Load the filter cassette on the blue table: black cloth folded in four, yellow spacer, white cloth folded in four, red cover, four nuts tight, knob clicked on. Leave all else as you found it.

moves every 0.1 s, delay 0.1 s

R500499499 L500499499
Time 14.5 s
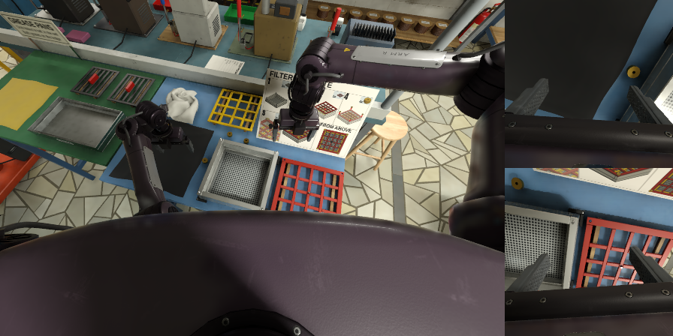C566 R534642345500600500600500498110e591548305 L424669350500600500600500499110e442618268

B500502499
B501507498
B502514496
B503521494
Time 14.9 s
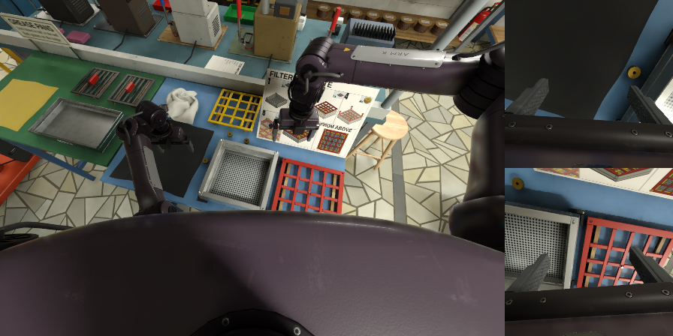C566 R534642346500600500600500498110e590548306 L423668350500600500600500498110e442618268

B504528491
B505534490
B506540488
B506545486
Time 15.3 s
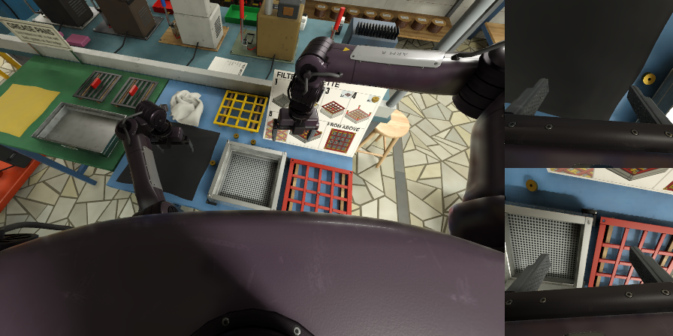C566 R534642346500600500600500498110e592548306 L423669350500600500600500498110e443618268

B507549484
B508553484
B509557483
B509560482
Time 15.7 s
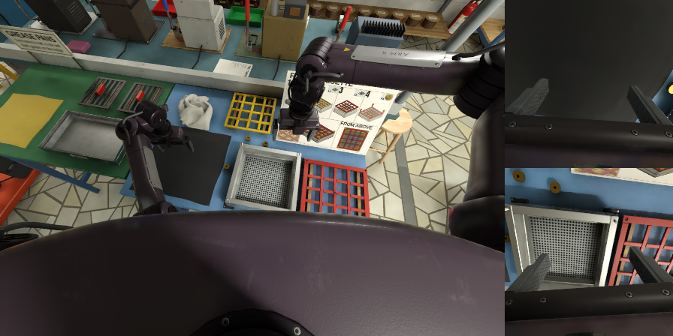C566 R534642346500600500600500498110e593548306 L423668350500600500600500498110e444618268

B509562481
B509563481
B509563480
B509563480
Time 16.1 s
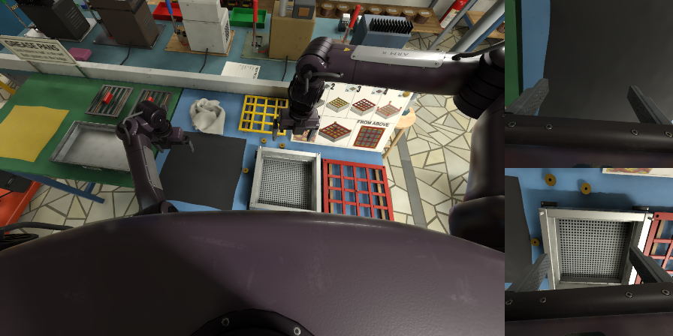C566 R534642345500600500600500498110e594548306 L424669350500600500600500498110e445618268

B509562481
B509560482
B509557483
B508553483
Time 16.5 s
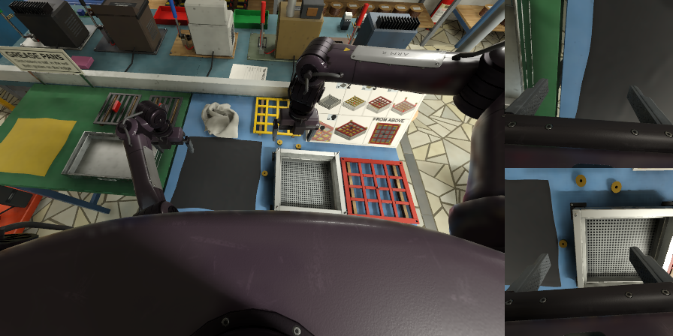C566 R534642346500600500600500498110e594548306 L424669350500600500600500498110e445618268

B507549485
B506545486
B506540488
B505534489
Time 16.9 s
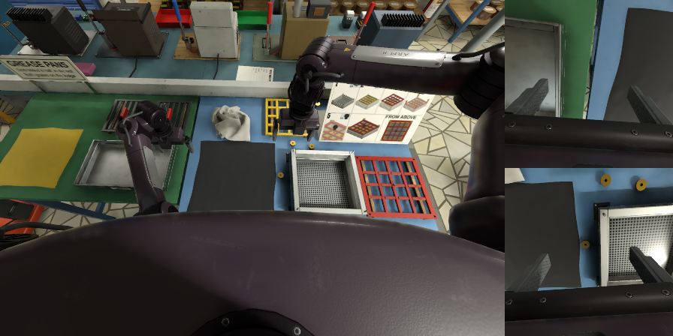C566 R535642345500600500600500498110e593548305 L424669350500600500600500498110e445618268

B504528491
B503522493
B502515496
B501507498
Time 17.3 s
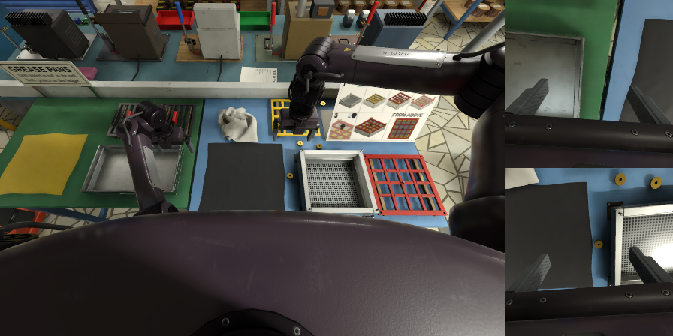C566 R535642345500600500600500498110e593548305 L424669350500600500600500498110e444618268

hold
hold
hold
hold
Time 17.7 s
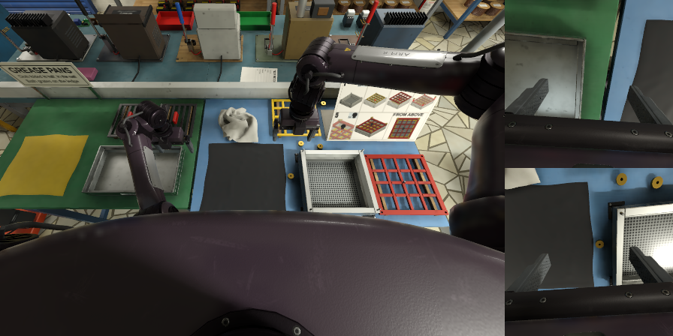C566 R534642345500600500600500498110e591548305 L424669350500600500600500498110e442618268

hold
R498498495500491500460
R498496491500481500460e498489501
R498494487500471500460e498482501 Le497499502
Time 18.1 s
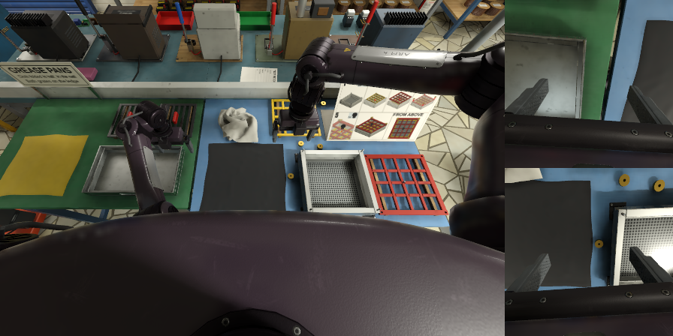C566 R534642344500600500600500508110e591548305 L424669350500600500600500498110e442618268

R498494484500464500500e498484500
R498494482500460500460e502487498
R497492482500458500460
R497493481500457500468
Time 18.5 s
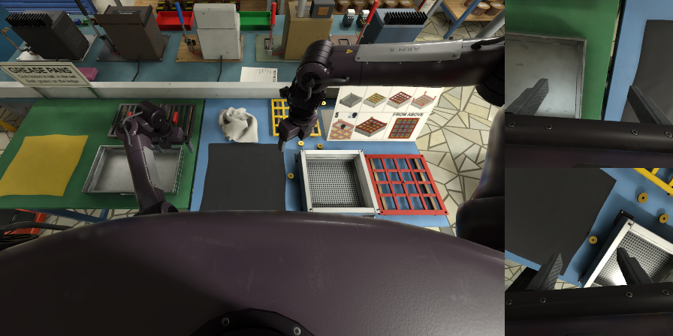C566 R533639338500600500580500559070e591540305 L424669350500600500600500498110e442618268

R496493482500458500500
R497493483500459500500e498488499
R497494483500462500500
R497495487500470500500
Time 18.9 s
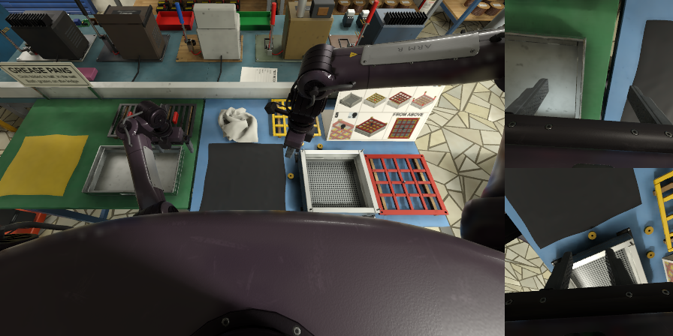C566 R531636331500600500530500596044e592536303 L424669350500600500600500498110e442618268

R498496491500479500500
R499498495500489500500
hold
hold
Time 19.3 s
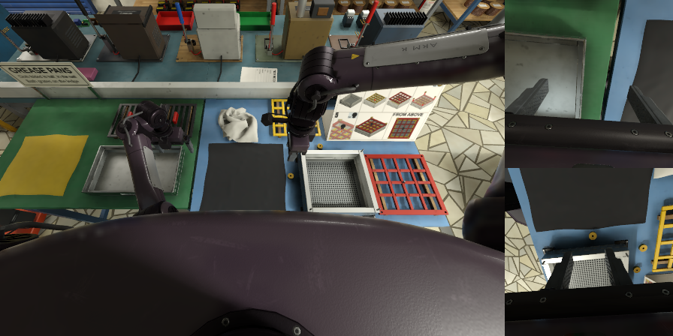C566 R530635328500600500503500600044e592533303 L424669350500600500600500498110e442618268

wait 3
R501498498
R501498497
hold
hold
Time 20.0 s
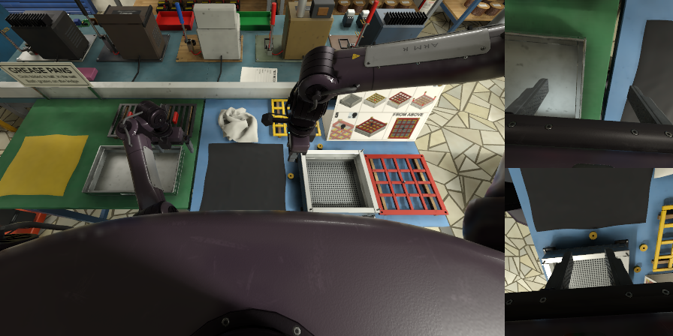C566 R530635327500600500504500600044e592533303 L424669350500600500600500498110e442618268

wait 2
L501498501501501500500
L503496505502504500500
L506494509503506501500
L508492513505508501500
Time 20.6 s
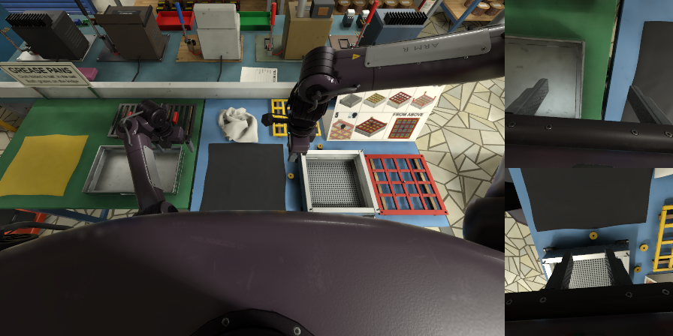C566 R530635327500600500504500600044e592533303 L424668351500600501600500496110e442618269

L511490516506511501500
L514489519507514502500
L517487522508516503500e490497505
L520486523509518503500
